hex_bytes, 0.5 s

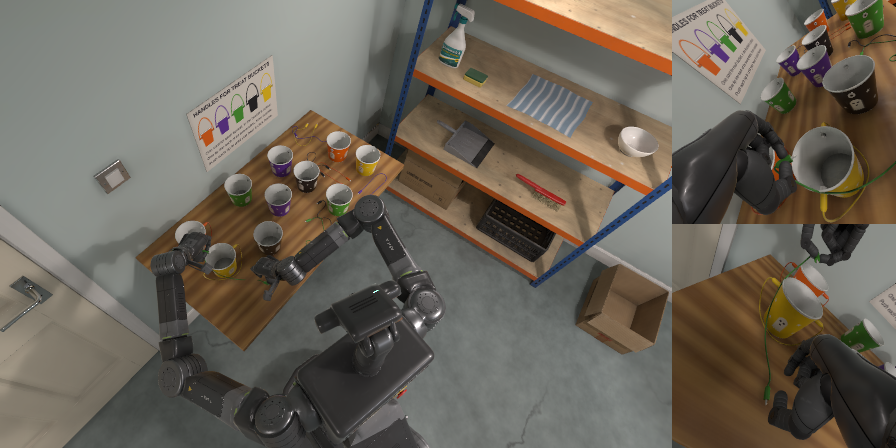R -169 1278 535, -4 100 2, -84 -5 54, 11, tips 18 28 106, 18 66 107, 6 43 74, -10 40 66, -21 39 59. L -366 1187 594, 4 98 17, -22 18 -96, 0, tips 18 -36 106, 19 -54 108, 7 -45 63, -10 -43 56, -22 -42 51. Base. Camera 2143, 6 85 52, 100 -7 0

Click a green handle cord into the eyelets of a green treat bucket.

7F87FA8018088070EEE208008008008008008008008008008008008008008008008037FC800800800800FFF800800800800800800800800800800800800800800800800800800
